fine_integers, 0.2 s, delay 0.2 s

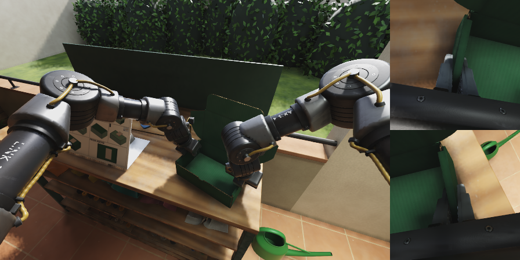R 521 -159 909, 35 -23 -91, -55 -83 0, 9. L 652 42 910, 35 -23 -91, -55 -83 0, 9. Base. Head 3 39. Camera 136 5 1455, 78 4 -63, 5 -100 0
52072,-15948,90922,28275,-8541,6206,889,65189,4195,90973,28251,-8537,6201,890,0,0,0,497,6802

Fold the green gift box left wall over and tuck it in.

51158,-15372,90672,27003,-10939,5994,15,67818,1913,90679,27050,-10971,6053,0,-3,0,0,484,6802
